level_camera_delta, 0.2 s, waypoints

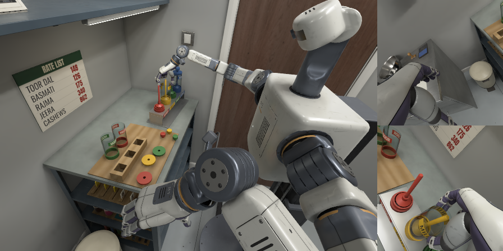R -108 514 1085, 1 100 0, -98 1 -17, 60, tips 15 9 124, 24 84 125, 6 84 125, -10 40 61, -21 40 55. L -33 403 193, 0 100 0, 100 0 -8, 96, tips 15 12 123, 21 -106 124, 4 -106 125, -13 -107 122, -28 -104 102. Base. Camera 1589, 4 61 79, 100 -7 0

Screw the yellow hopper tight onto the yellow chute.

R500499499501592500486t501517499i499491500m500492499r500500497l500500498 L499501500 B500500500
